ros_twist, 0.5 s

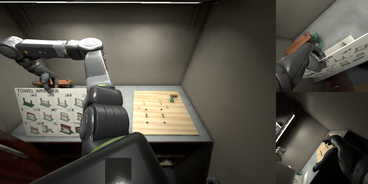R 198 -21 182, -28 96 6, 96 27 3, 96, tips 15 -12 123, 21 106 124, 4 106 125, -13 107 122, -28 104 102. L -227 648 252, -21 -44 -87, -37 -79 49, 11, tips 16 -32 124, 25 -56 126, 7 -59 124, -10 -42 57, -22 -41 52. Base. Head 63 41. Camera 25 78 587, 34 67 -66, 89 -45 0

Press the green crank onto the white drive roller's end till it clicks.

right_twist: {linear: {x: 0.000, y: 0.000, z: 0.000}, angular: {x: 0.00, y: 0.00, z: 0.00}}
right_gripper: {position: 0.096}
right_thumb: {thumb_x: 0.000, thumb_y: 0.000, thumb_z: 0.000}
right_index: {index_x: 0.000, index_y: 0.000, index_z: 0.000}
right_middle: {middle_x: 0.000, middle_y: 0.000, middle_z: 0.000}
right_ring: {ring_x: 0.000, ring_y: 0.000, ring_z: 0.000}
right_little: {little_x: 0.000, little_y: 0.000, little_z: 0.000}
left_twist: {linear: {x: 0.001, y: 0.002, z: 0.003}, angular: {x: 0.00, y: 0.00, z: 0.00}}
left_gripper: {position: 0.029}
left_thumb: {thumb_x: 0.001, thumb_y: 0.001, thumb_z: 0.001}
left_index: {index_x: -0.003, index_y: -0.006, index_z: -0.002}
left_middle: {middle_x: 0.000, middle_y: -0.008, middle_z: 0.001}
left_ring: {ring_x: 0.000, ring_y: 0.006, ring_z: 0.012}
left_little: {little_x: -0.002, little_y: 0.000, little_z: 0.006}
cmd_vel: {linear: {x: 0.000, y: 0.000}, angular: {z: 0.000}}
head: {pan: 0.00, tilt: 0.00}
